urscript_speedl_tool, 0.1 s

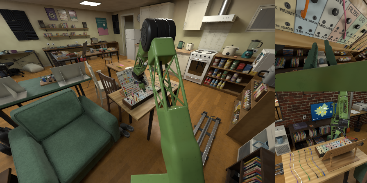R 82 572 830, 33 94 13, 12 -18 98, 22. Base. Head -2 35. Camera 1493, 0 57 82, 100 0 0

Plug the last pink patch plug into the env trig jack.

speedl(in_tool([-0.066, 0.162, 0.055, -0.09, -0.82, -0.73]), a=5)
rq_move(202)
set_base([0.000, 0.000, 0.00])
set_head([0.00, 0.00])
